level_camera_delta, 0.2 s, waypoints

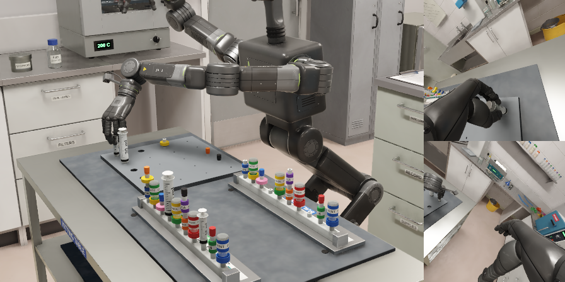R -272 261 2211, 0 100 0, -87 0 -50, 96, tips 15 -12 123, 21 106 124, 4 106 125, -13 107 122, -28 104 102. L -317 606 1750, 0 100 0, 50 0 86, 10, tips 15 -32 125, 24 -56 126, 6 -58 126, -10 -40 66, -21 -39 60. Base. Camera 1534, -1 33 94, 100 2 0

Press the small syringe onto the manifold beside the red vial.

R500500500 L500493499500500500490t501483495i499509497m500503497r500500498l500500498 B500500500
